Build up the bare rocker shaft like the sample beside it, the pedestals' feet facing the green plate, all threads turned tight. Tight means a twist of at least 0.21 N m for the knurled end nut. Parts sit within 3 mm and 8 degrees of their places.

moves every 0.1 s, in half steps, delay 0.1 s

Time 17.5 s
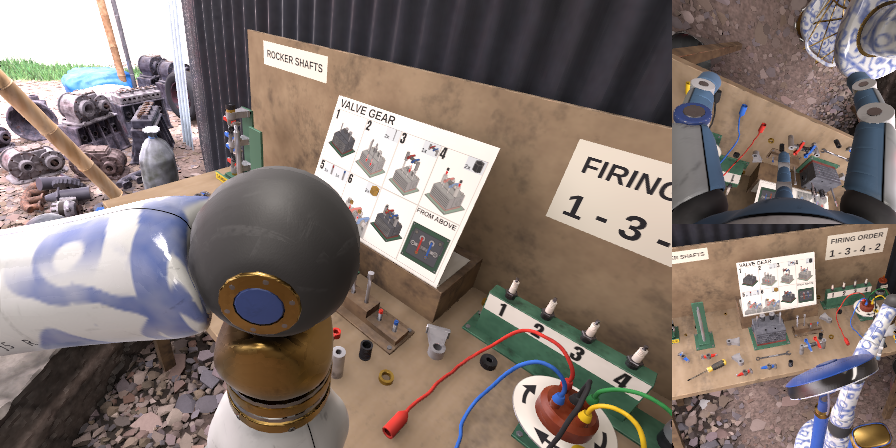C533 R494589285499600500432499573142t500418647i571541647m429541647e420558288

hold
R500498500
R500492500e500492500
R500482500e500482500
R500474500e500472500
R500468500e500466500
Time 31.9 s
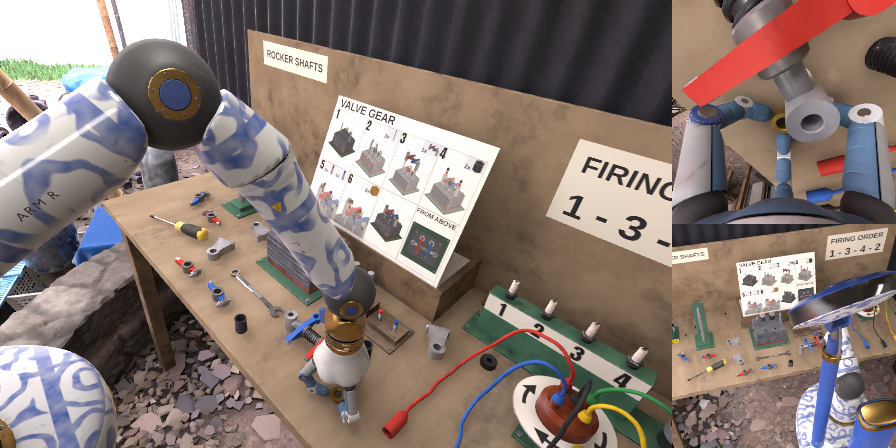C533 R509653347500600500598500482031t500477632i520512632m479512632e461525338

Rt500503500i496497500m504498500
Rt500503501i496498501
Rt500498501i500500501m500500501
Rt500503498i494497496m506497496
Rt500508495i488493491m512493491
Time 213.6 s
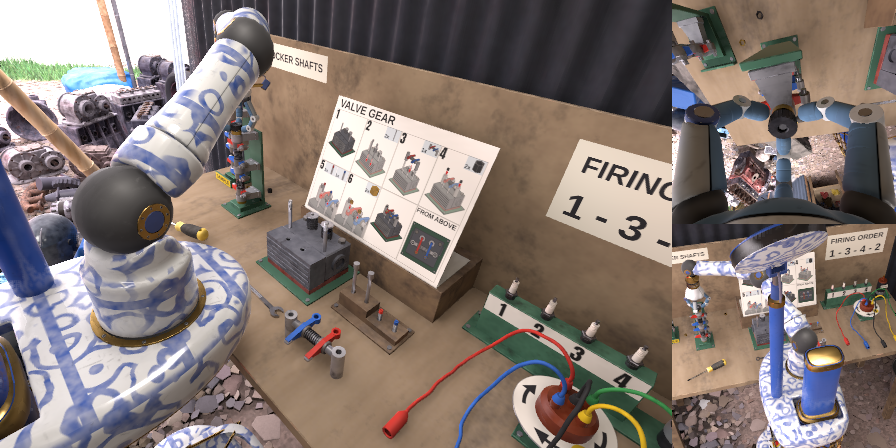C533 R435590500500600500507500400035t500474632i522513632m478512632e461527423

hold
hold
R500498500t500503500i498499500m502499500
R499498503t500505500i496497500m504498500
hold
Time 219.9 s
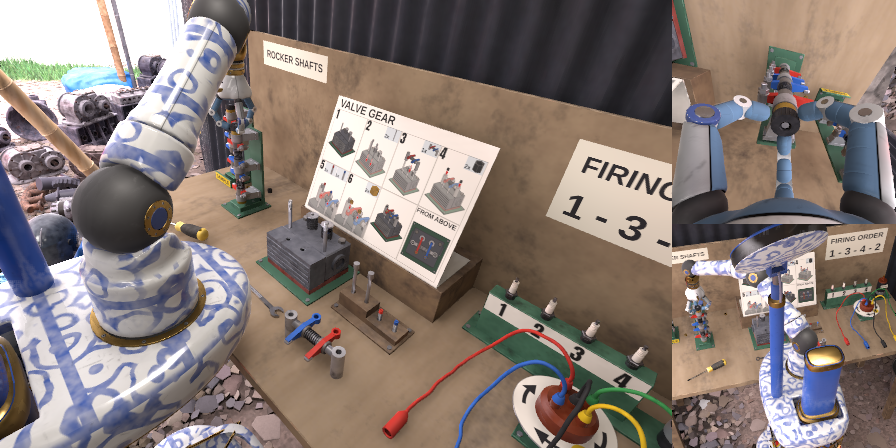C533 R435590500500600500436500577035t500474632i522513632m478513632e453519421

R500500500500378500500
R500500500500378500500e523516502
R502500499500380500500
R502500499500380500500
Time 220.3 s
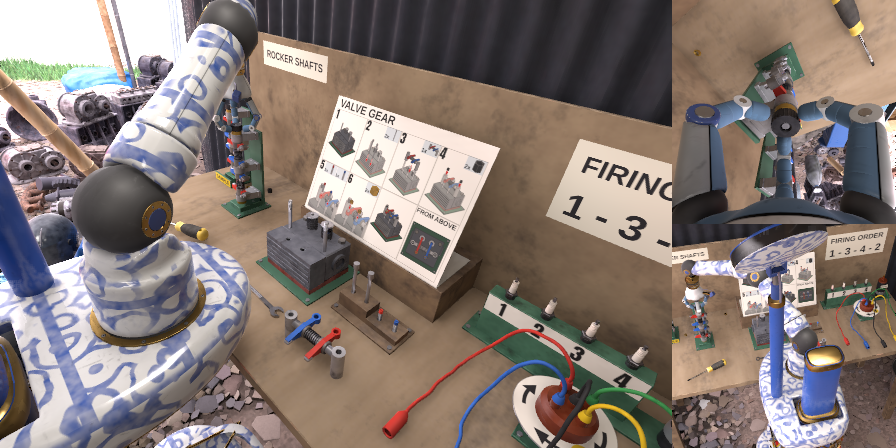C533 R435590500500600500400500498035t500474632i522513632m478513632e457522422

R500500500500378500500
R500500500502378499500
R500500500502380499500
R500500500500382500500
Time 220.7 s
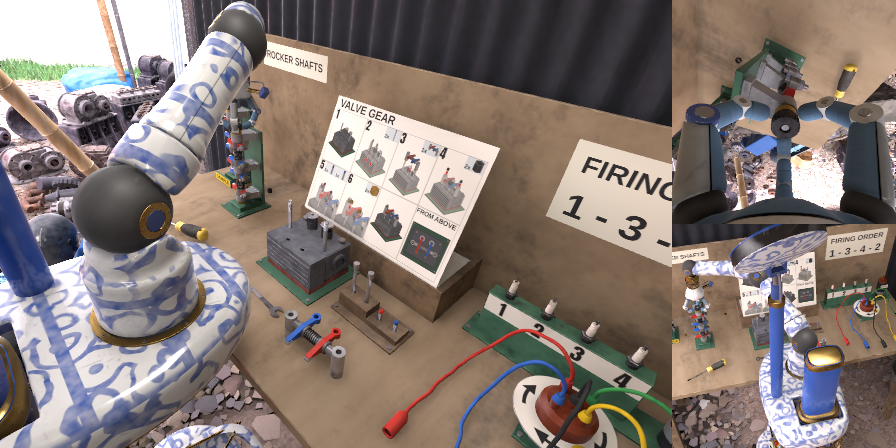C533 R435590500500600500438500422035t500474632i522513632m478513632e460525422

R500500500500392500500e515518505
R500500500500412500500
R502498499500448500500
hold
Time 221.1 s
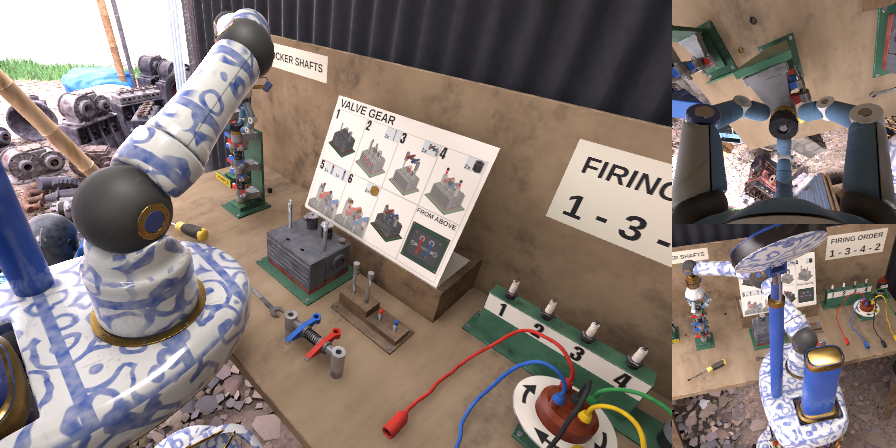C533 R435590500500600500504500400035t500474632i522513632m478513632e462527423

hold
hold
R496500498t500505500i496498500m504498500
R493500497
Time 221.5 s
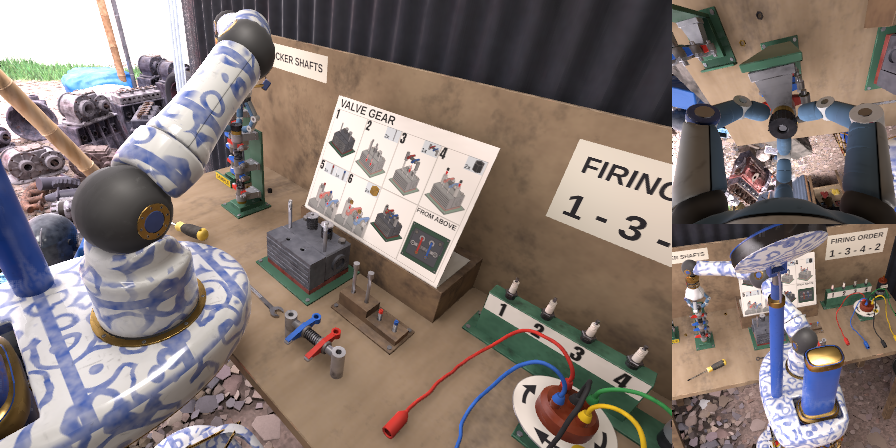C533 R435590500500600500507500400034t500476632i521512632m478513632e462527423

Ri496498500m504498500
Rt500498500i496497500m504498500
Ri501500500m501499500
R499500498500506500500t500505497i492495495m507496496
R499500498500542500500t500512493i484491488m515491489
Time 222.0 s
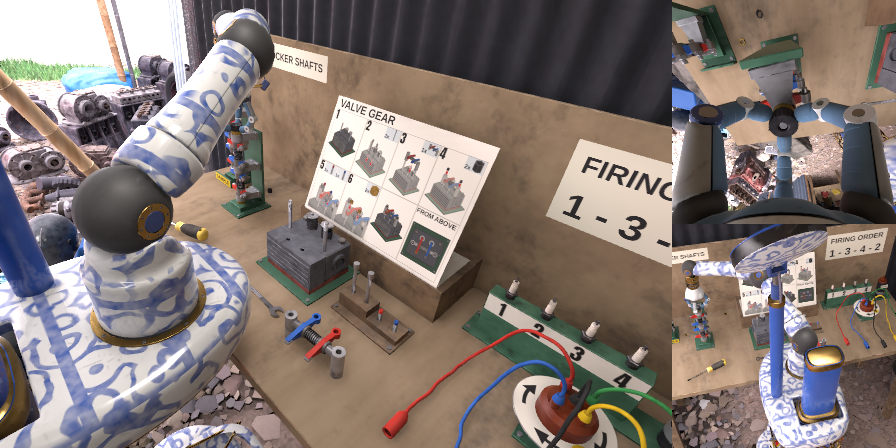C533 R434590500500600500507500400028t500476632i519511633m482511632e462527423

R499500498500584500500t500517490i479488483m520488484
R499498498500608500500t500515491i480489484
R500498500500618500500i480490485m518489486
R500496500500620500500e489488498
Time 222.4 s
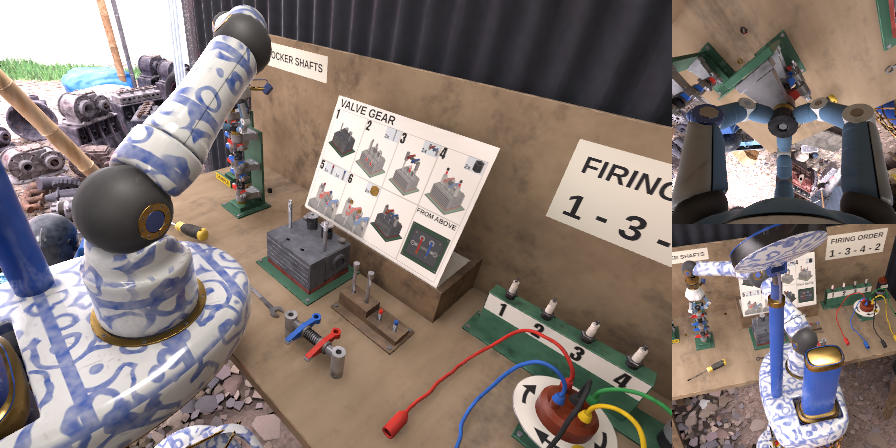C533 R434591500500600500448500415023t500479631i517509631m484509631e459524422

R499496498500622500500
R501498497500622500500
R501496497500622500500
R501496497501622502500
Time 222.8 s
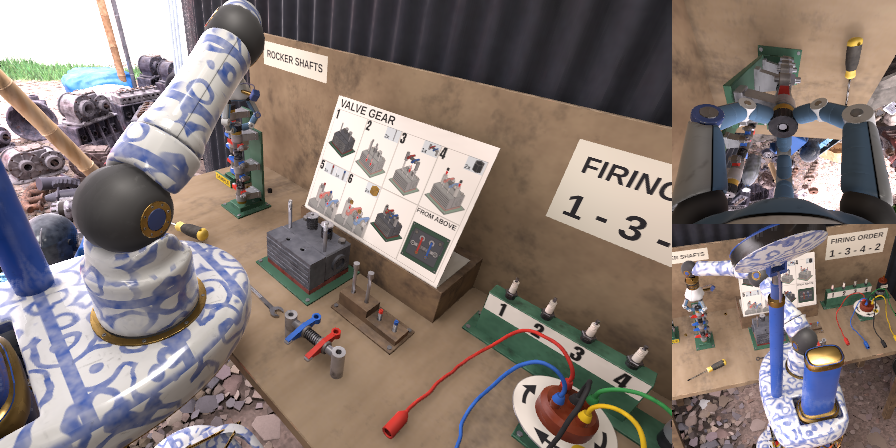C533 R434591500500600500401500486023t500479631i517509631m484509631e456521422

R499496498501622502500
R498496497500622500500
R498496497498622501500e486494497
R498496497501620502500
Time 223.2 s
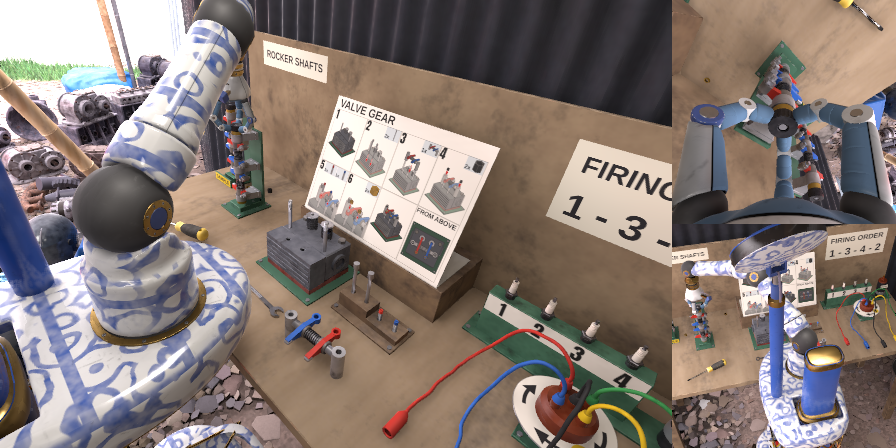C533 R434591500500600500427500568023t500479631i516509631m483509631e452519421

R498496497501620502500
R498496497500622500500
R498496497500622500500
R496496498501622502500
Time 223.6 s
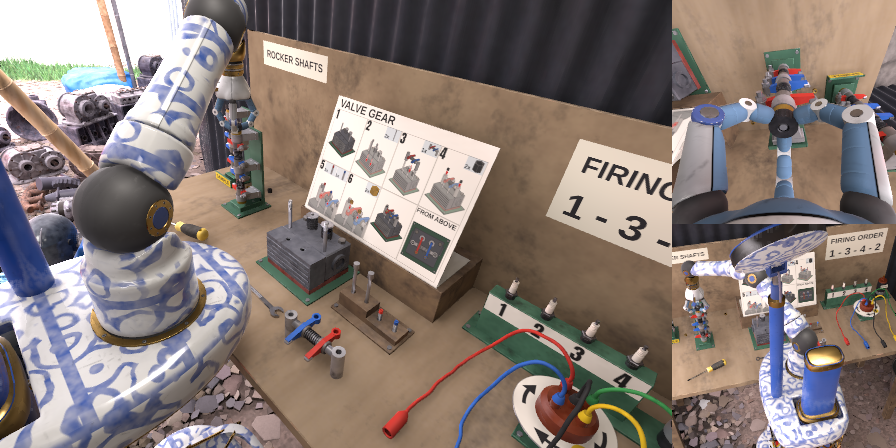C533 R434591500500600500507500600023t500480631i517510631m483510631e448517420

R496496498501622502500
R496496498501620502500
R496496498500620500500
R496496498500622500500
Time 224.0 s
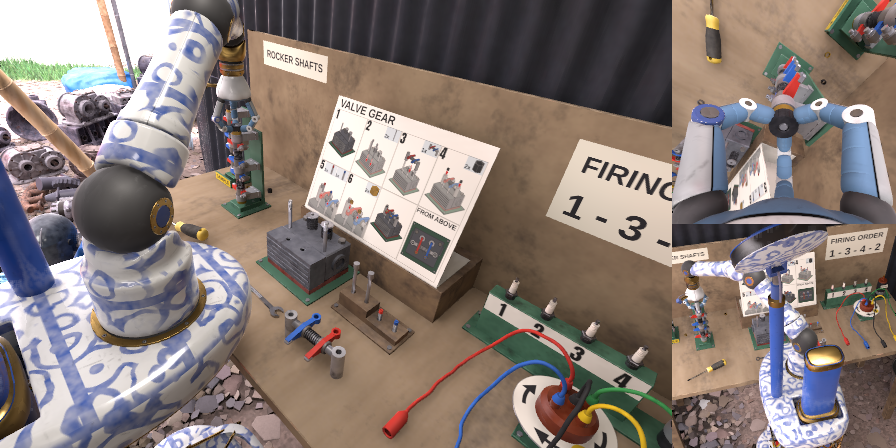C533 R434591500500600500581500558023t500480631i517510632m484510631e444515420

R497496499500622500500e484496498
R497496499501620502500
R497496499501620502500
R497496499500622500500
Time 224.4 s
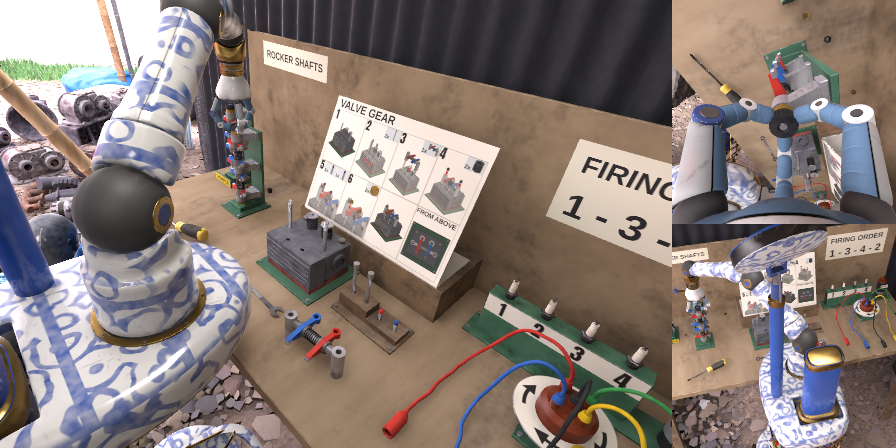C533 R434591500499600500596501474023t500480631i517510632m484510631e440515420

R497496499500620500500
R497496499500606500500
R497496499500588500500
R497496499500552500500
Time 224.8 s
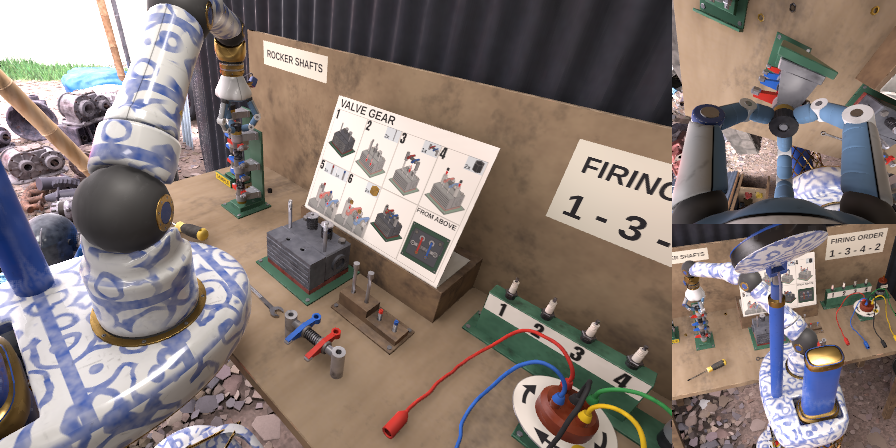C533 R434591500499600500547500412023t500480631i517510632m484510631e436514420

hold
hold
R498496501500500500500
hold
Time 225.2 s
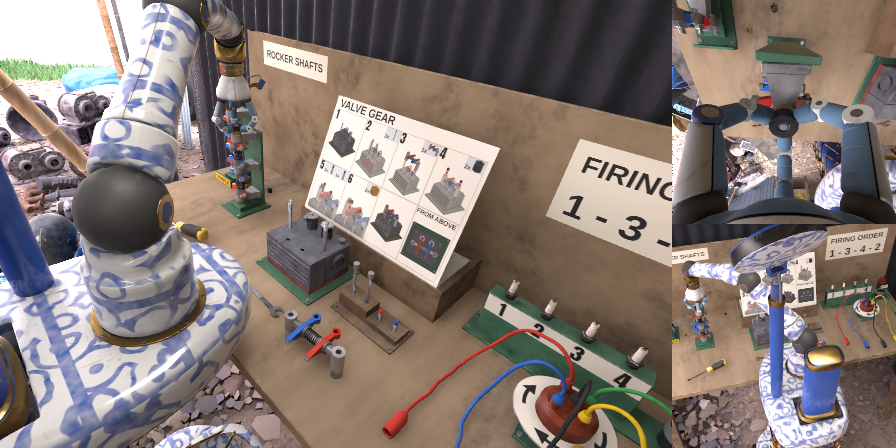C533 R434591500499600500533500406023t500480631i517510632m484510631e436514420

hold
Rt500510493i484492489m515491489
Rt500504498i494497497m506497497
Rt500499500i500500501m500500501
R497496499502492499500t500499500i501500500m499500500
R499498498501456497500t500498499i501500499m499500499
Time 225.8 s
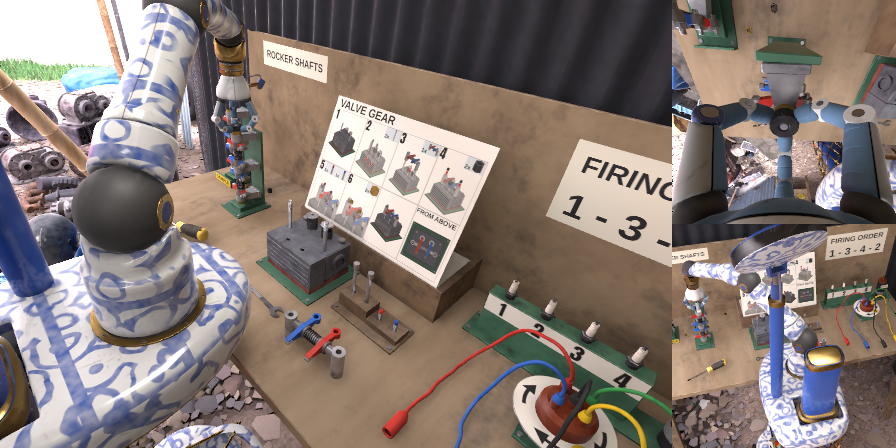C533 R434591500499600500533500405026t500479632i519511633m483511633e436514419

R500500500499416498500t500498500i501500499m498500499
R501500502499390498500t500496500i501500499m497501500
R500500500500382500500t500498500i501500499m497502500
R499500498500380500500i501500499
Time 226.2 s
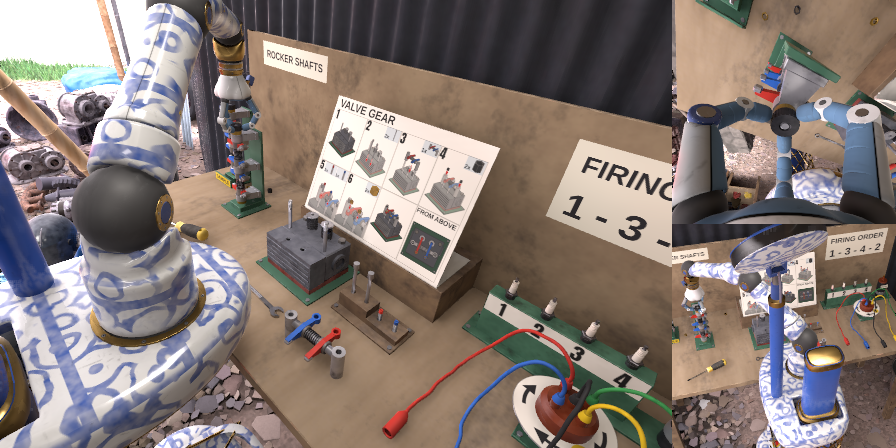C533 R434591500500600500582500442032t500475632i520512632m480512632e439514420

R499500498499378498500m500501500e527506502
R500500500499378498500
R502498499500378500500
R500500500500380500500m499500500
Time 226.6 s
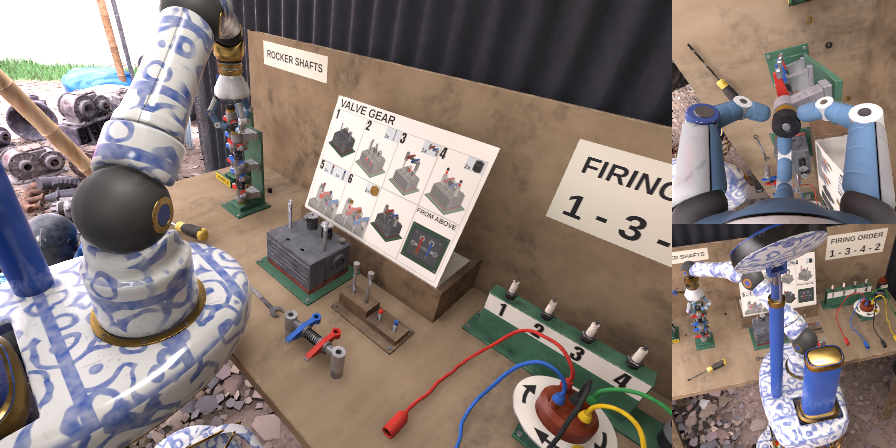C533 R434591500500600500596500527033t500475631i521512632m480513632e444515420

R500500500500380500500t500499501i501501501
R500500500500378500500
R501500497499378498500
R501500497499380498500
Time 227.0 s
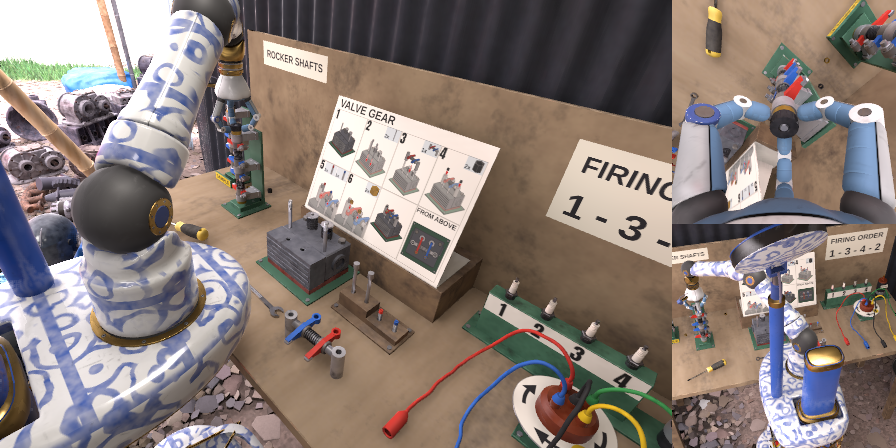C533 R434591500500600500540500592035t500474632i522513632m479513632e448516420

R500500500500380500500
R500500500500378500500
R499500498500378500500
R500500500500378500500m499500500e524514504
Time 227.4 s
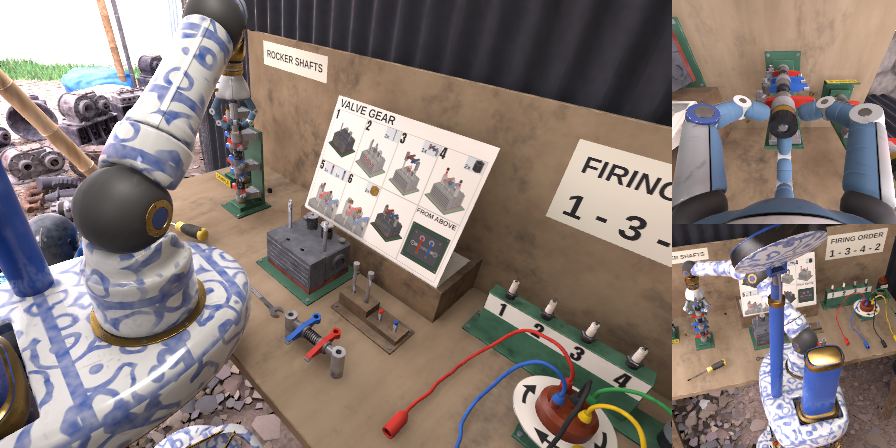C533 R434591500500600500454500589035t500474632i522513632m478513632e452518421

R502500499499380498500
R502500499499380498500
R500498500500378500500
R500500500500378500500
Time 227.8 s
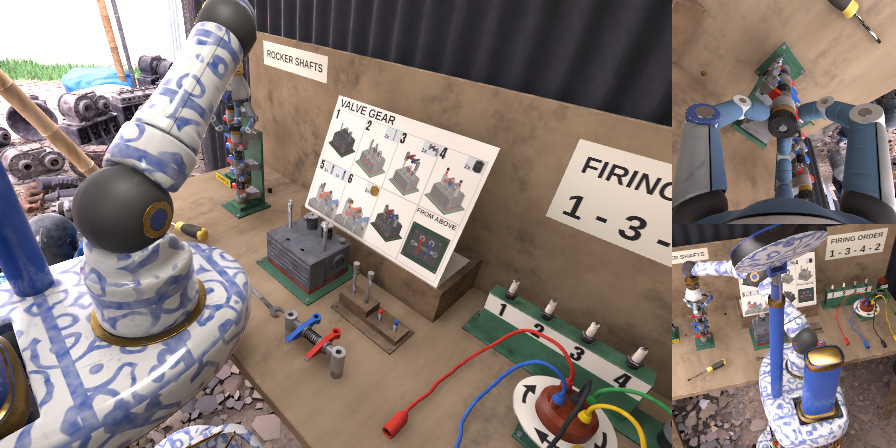C533 R434591499500600500402500521035t500474632i522513632m478513632e456521421

R502500499500378500500e521516503
R500500500500380500500
R500500500502380499500
R500500500502378499500
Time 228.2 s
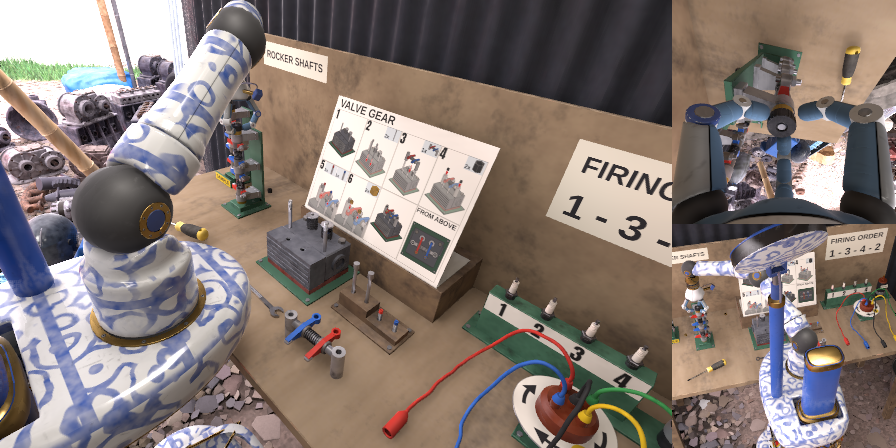C533 R434591500500600500422500438036t500474632i522513632m478513632e459524422

R500500500500380500500
R500500500500394500500
R500500500500412500500
R502500499500448500500e509512503
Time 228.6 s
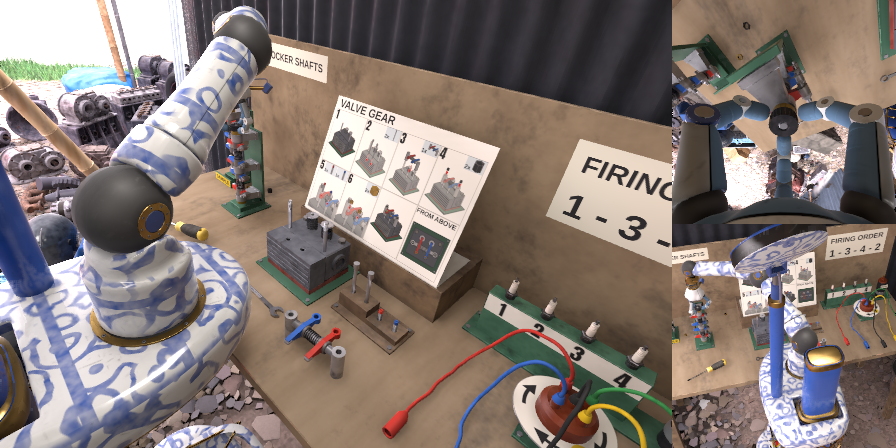C533 R434591500500600500492500400036t500474632i522513632m478513632e461526423

hold
R500500500500498500500
hold
Rt500503500i498499500m502499500
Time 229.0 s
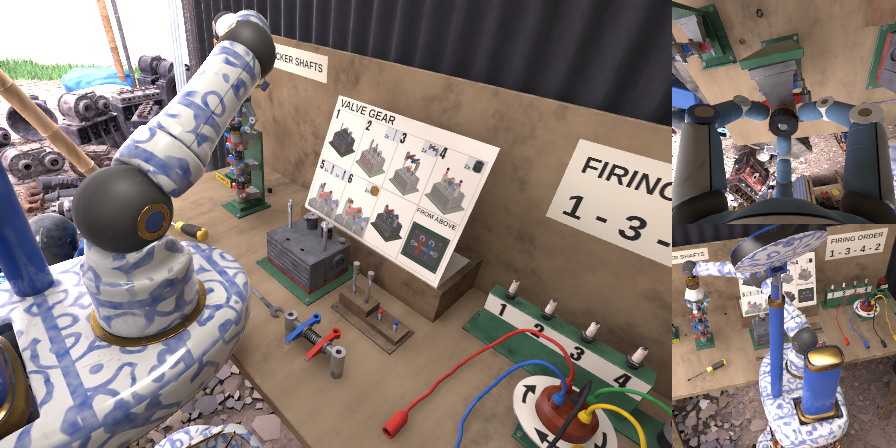C533 R434591500500600500507500400036t500474632i522513632m478513632e462527423

Rt500505500i496498500m504498500
hold
Rt500504500i496497500m504498500
Rt500498500i500499500m504498501
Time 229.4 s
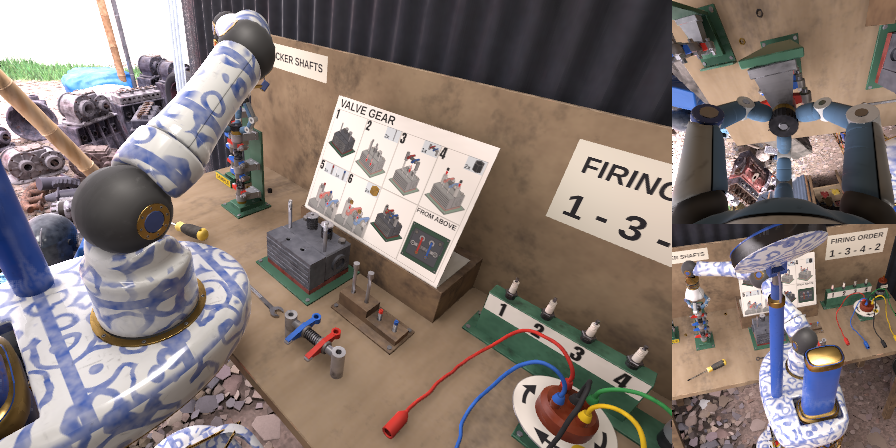C533 R434591500500600500507500400029t500478633i519511633m481511632e462527423

Rm504498501
R500500500500506500500t500502498i495497497m503498498
R500500500500542500500t500510495i487493492m510494492
R500500500500584500500t500511495i486492491m511493491
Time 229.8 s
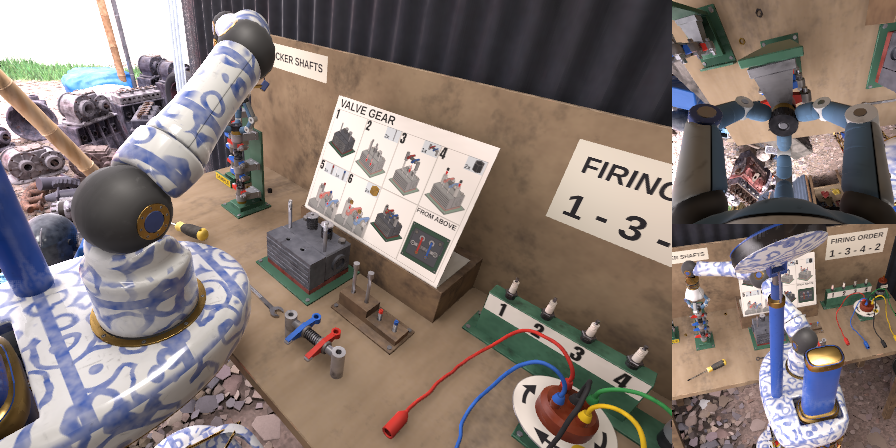C533 R434591500500600500502500400026t500477632i519510632m483510633e462527423

R500498500500608500500t500510494i485492490m513492490
R500498500500618500500t500511494i484491489m515491489
R502498499500622500500t500513492i482490487m516490487
R501496497500622500500t500514492i480489485m518489486e490486495
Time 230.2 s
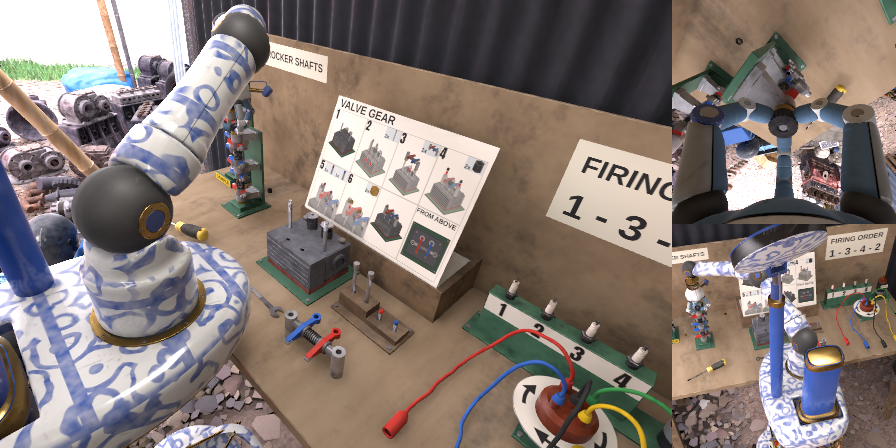C533 R434591500500600500430500428024t500479632i517510632m484510631e458524422

R501496497500622500500t500515491i480489484m519489485
R501496497500622500500
R499496498500622500500
R499496498501620502500
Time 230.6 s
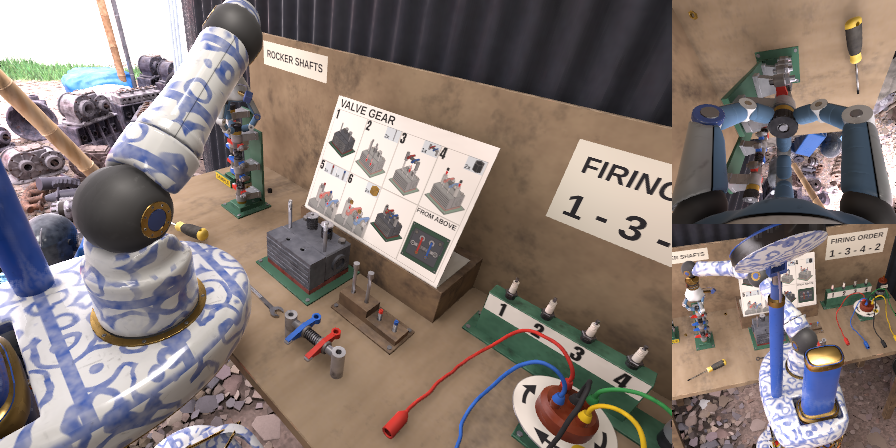C533 R434591500500600500400500509023t500480632i516510631m483510631e455521422

R499496498501620502500
R501496497501622502500
R499496498500622500500e486492497
R498496497500622500500
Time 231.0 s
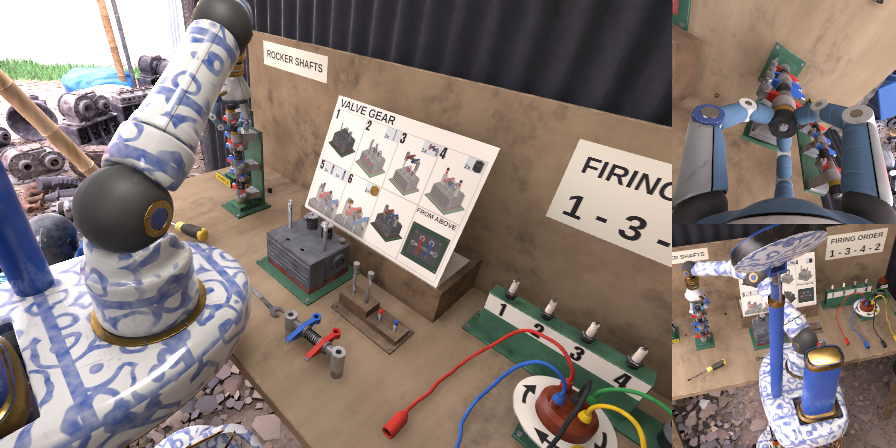C533 R434591500500600500444500583023t500480631i516510632m483510631e452519421

R498496497501622502500
R498496497501622502500
R499496498501620502500
R497496499500620500500
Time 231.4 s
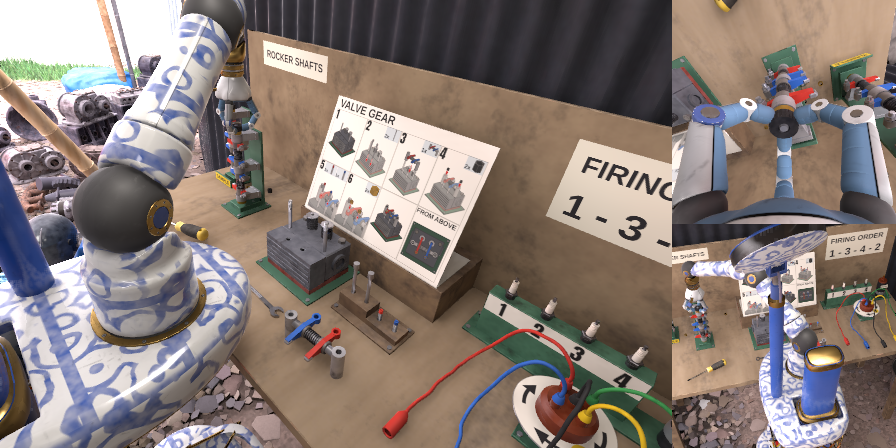C533 R434591500500600500529500596023t500480631i516511632m483510631e448517420

R497496499500622500500
R497494499501622502500
R497494499501622502500
R497496499500622500500
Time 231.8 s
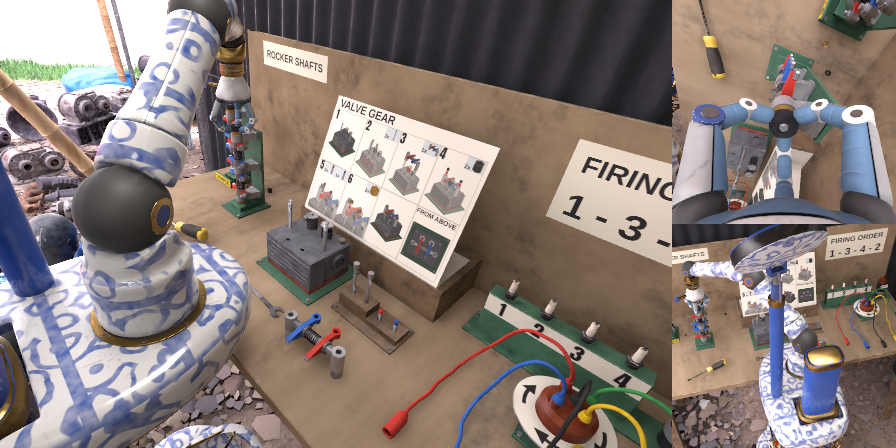C533 R434591500500600500592501538023t500480632i516510632m483510632e443515420

R497496499500620500500
R497494499502620499500e484494498
R497494499502622499500
R497494499500620500500
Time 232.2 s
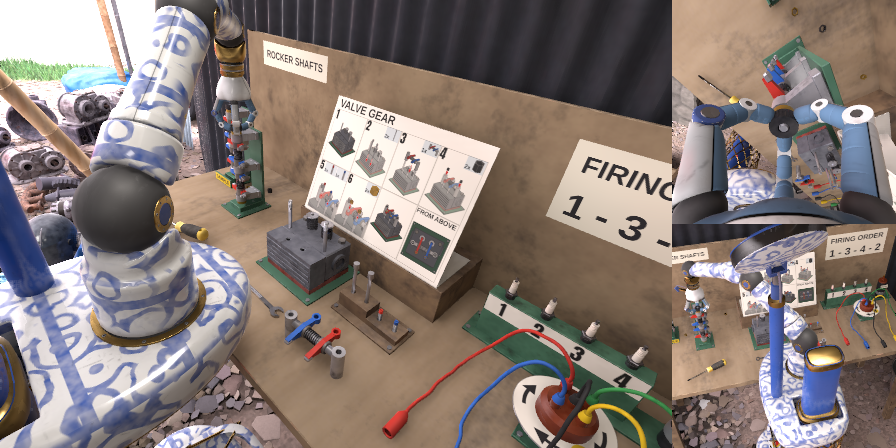C533 R434591500500600500588500453023t500480632i517510632m483510631e439514420

R497494499500606500500
R498494501500588500500
R498494501500552500500
hold
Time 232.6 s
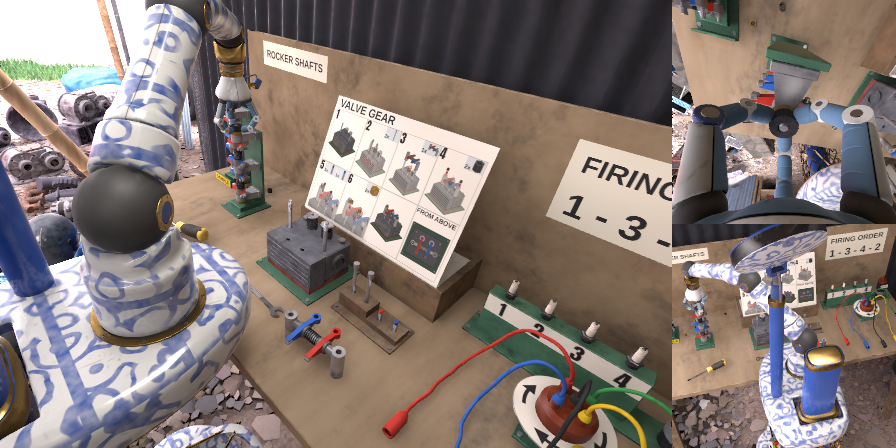C533 R434592500500600500536500407023t500480632i517510632m484510632e436515420

R500494500502502499500
hold
hold
Rt500511493i484491489m515492490
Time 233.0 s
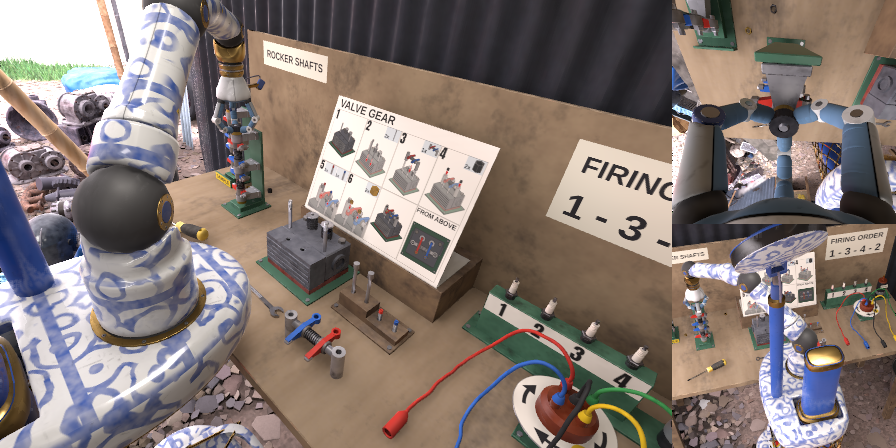C533 R434592500500600500533500405023t500480632i517510632m484510632e436514419

Rt500504498i494496497m506497497
Rt500499500i500499500m500499500
R500496500500492500500t500499500i501500500m499500500
R500498500500456500500t500498499i501500499m499500499
R500498500500416500500t500498499i501500499m499501499
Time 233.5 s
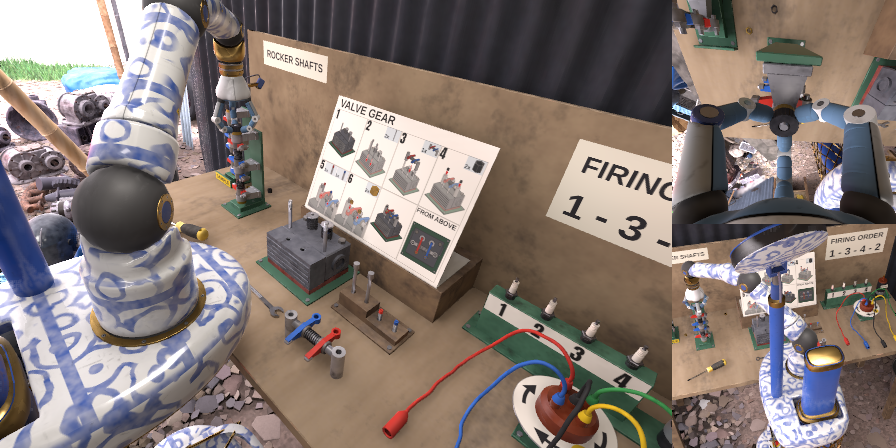C533 R434591500500600500538500407028t500478632i519512633m482511633e436514419

R499500498499390498500t500496500i502501499m498502499
R499500498499382498500t500497500i502501499m498502499
R497502499499378498500t500499500
R500500500500376500500
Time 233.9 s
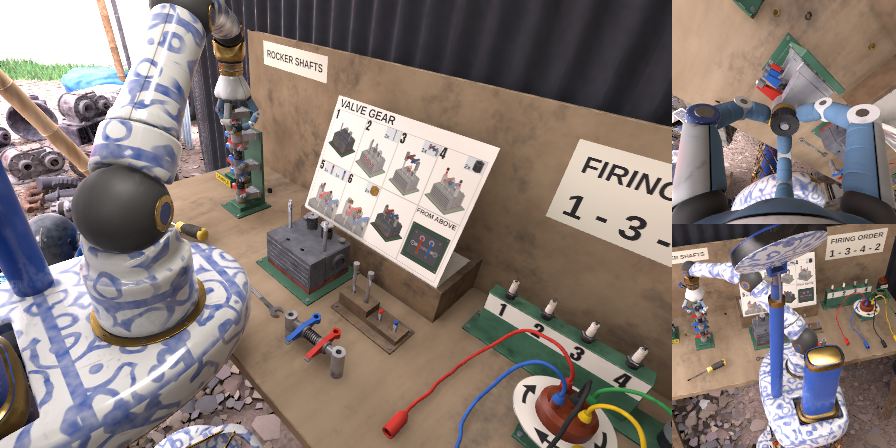C533 R434591500500600500593500462033t500475632i521513632m480513632e440514420

R500500500498376501500i501500500m499500500
R502500499500378500500t500499501m499500501e528508503
R502500499500378500500i501500501
R499500498500378500500
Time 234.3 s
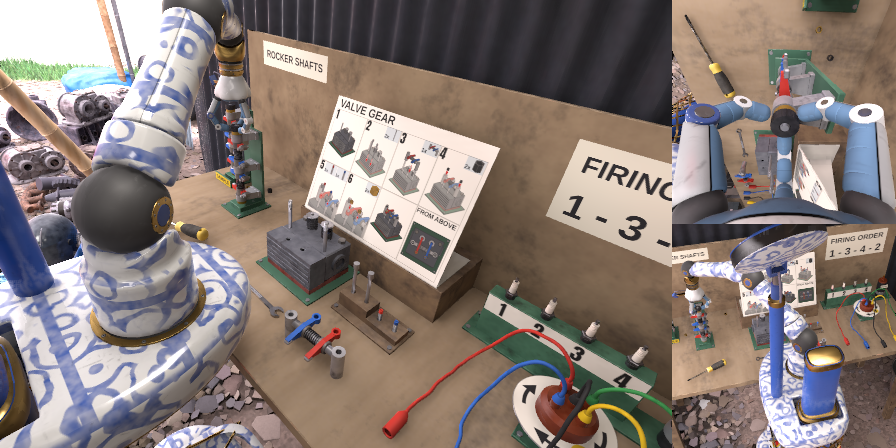C533 R434591500500600500587500549034t500475632i521513632m478513632e445516420

R500500500499378498500
R500500500499376498500
R502498499500376500500
R499500498500380500500
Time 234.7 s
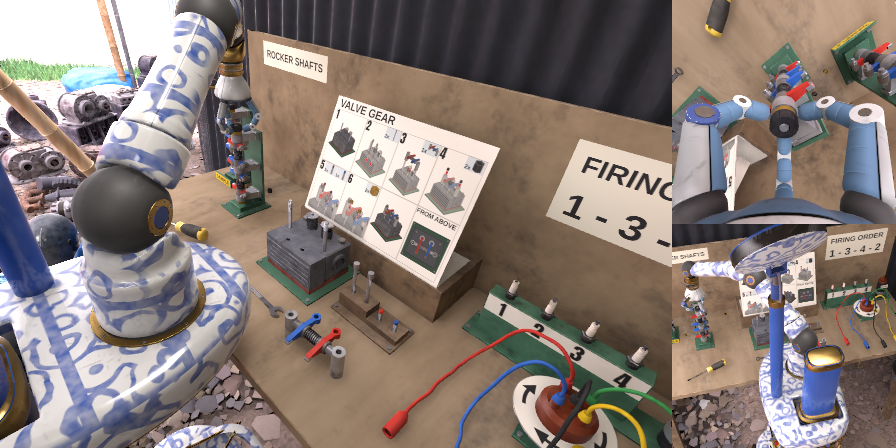C533 R434591500500600500515500599035t500474633i522513633m478513632e449517420

R499500498500392500500
R500500500500412500500
R502500499500448500500
hold
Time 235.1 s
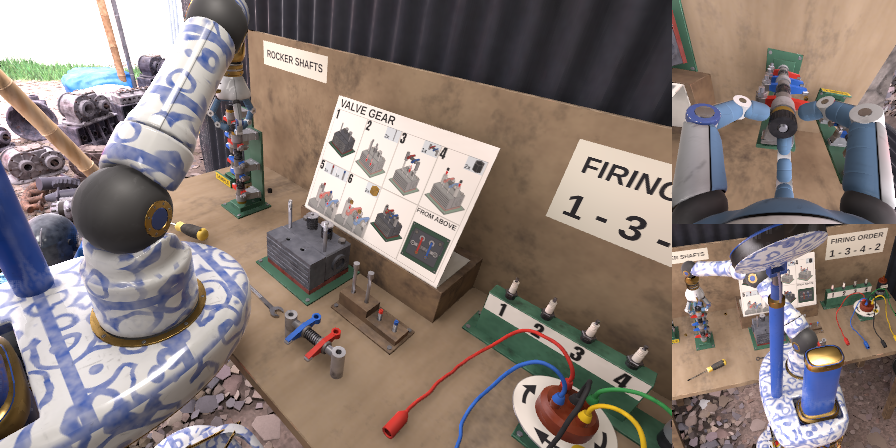C533 R434591500500600500447500585035t500474633i522513633m478513632e452519421

hold
R500498500500500500500
hold
hold
R501500502t500503500i497498500m502498500
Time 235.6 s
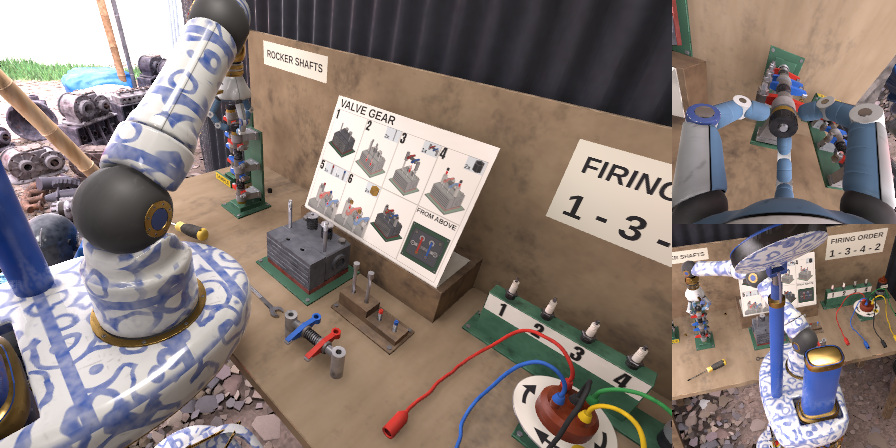C533 R434591500500600500444500583035t500474633i522513633m478513632e452519421

R502500503t500505500i495497500m504497500
R502500503t500505500
Rt500504500i495497500m504498500
Rt500498500i500500499m504498500
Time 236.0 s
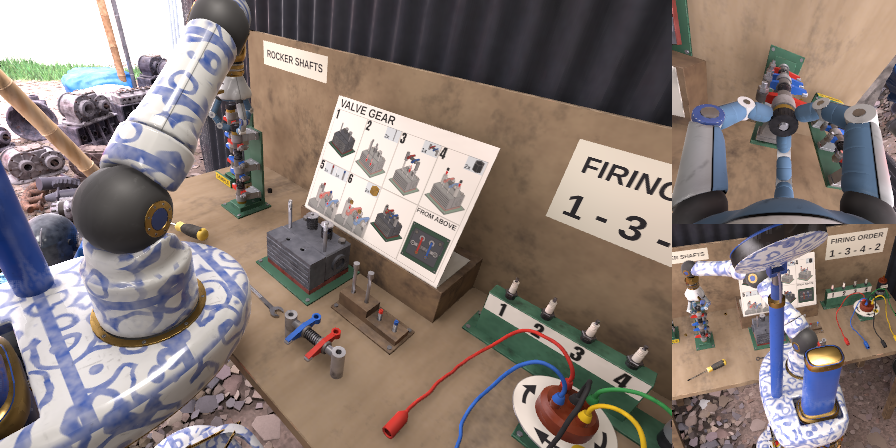C533 R434591500500600500444500583027t500478633i518511633m481511633e452519421

R500500500500508500500t500502498i496497497m504498498
R500500500500540500500t500508494i487493491m511493492e500500500
R500500500500578500500t500512493i483491488m515492489
R500498500500600500500t500512493i483491488m515491489
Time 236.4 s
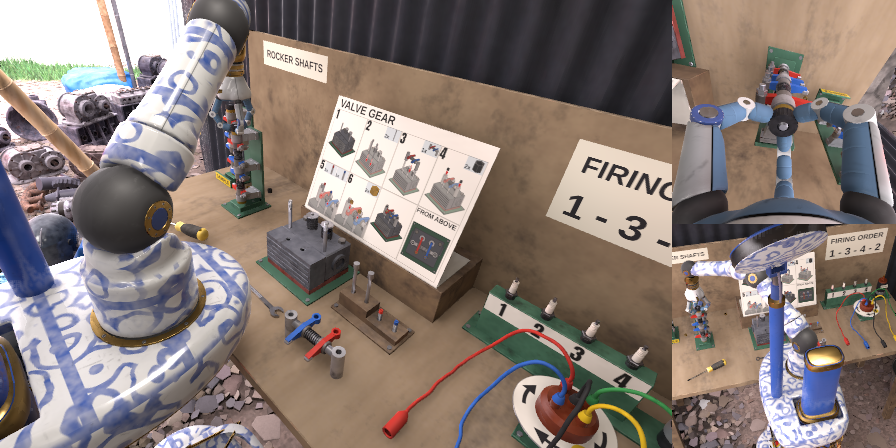C533 R434591500500600500469500595024t500479632i517509632m483510632e451519421

R500498500500610500500t500513493i482490487m516490488
R500496500500614500500t500514492i481490486m518489486
R500496500500614500500t500515491i480489485m519489485
R500496500501612502500
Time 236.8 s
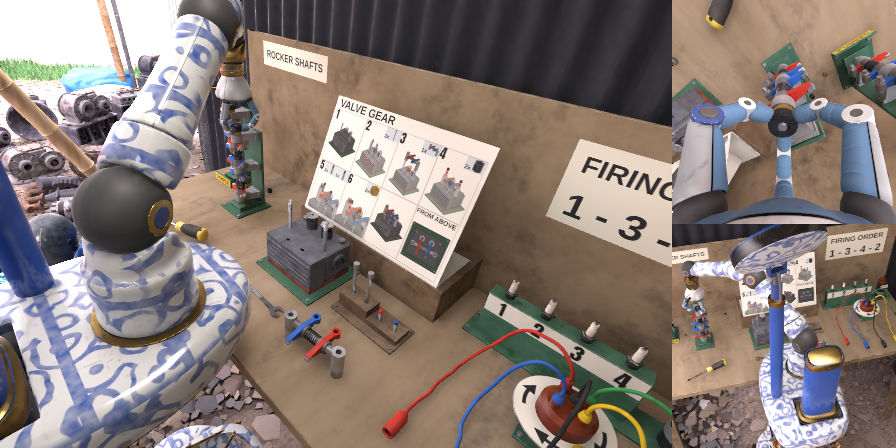C533 R434591500500600499548501588023t500479632i517509632m483509631e447517421

R498496501503612501500
R498496501500610500500
R499496503500606500500
R499496503500594500500e490498499
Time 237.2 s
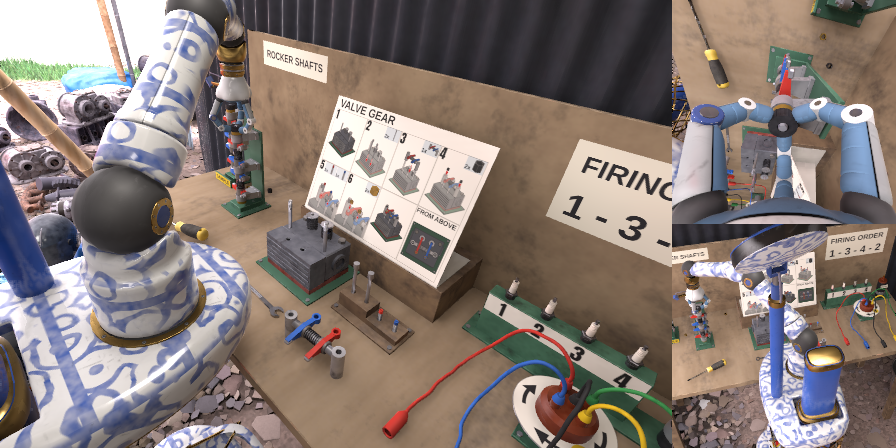C533 R435591500500600499596501527023t500479632i517508632m484510631e443516420

R499496503502582499500
R499498503500570500500i479491485m518486485
R499496503500562500500
R499496503500552500500i479493485m516484485
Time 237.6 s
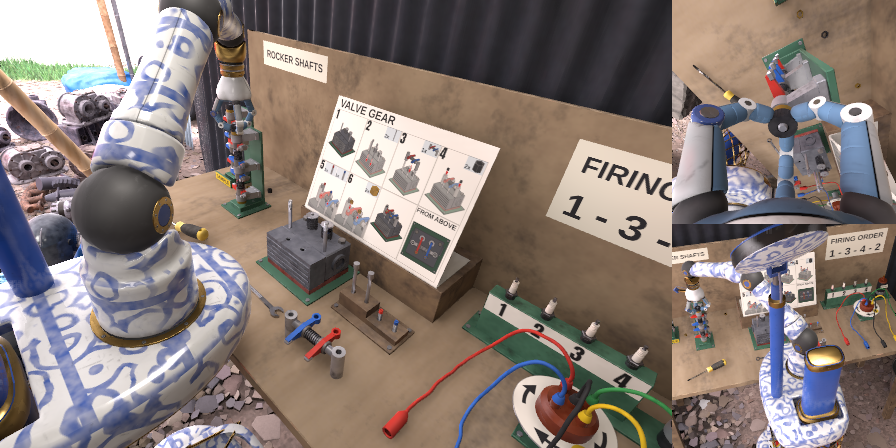C533 R435591500500600500597500474023t500479632i517507632m485512631e441515420

R499496503502540499500
R499496503500524500500m516482484
hold
hold
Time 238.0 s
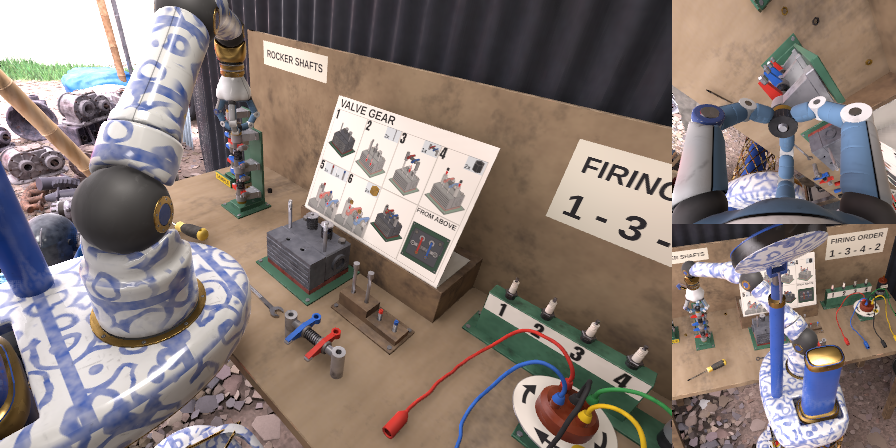C533 R434591500500600500590500457023t500480632i517507632m485513631e440515420

Rt500511494i484494490m514488489
Rt500504498i493498497m505495497
Rt500499500i500500501m500500501
R499498503502494499500t500499500i501500500m499500500
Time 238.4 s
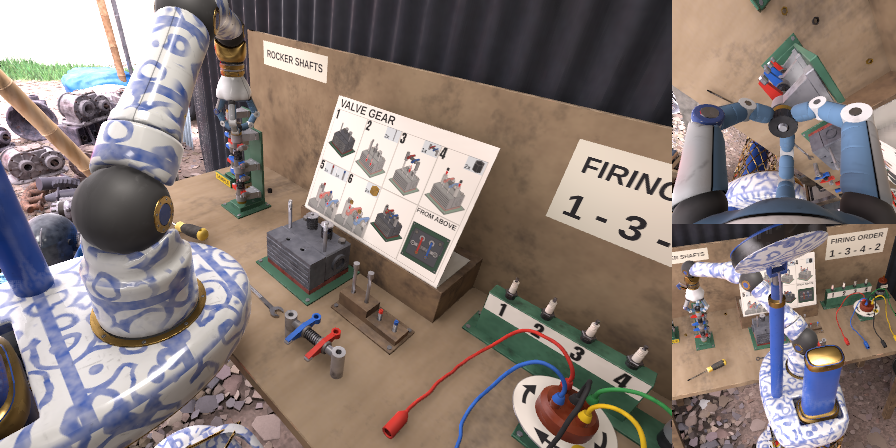C533 R434591500500600500590500456025t500479632i518507633m484514633e440515420

R499500503500458500500t500498499i501501499m499500499
R500500500499416498500t500498500i502501499m499500499
R500500500499392498500t500495500i505503499m497501499
R500500500500382500500t500497500i504504500m496500499
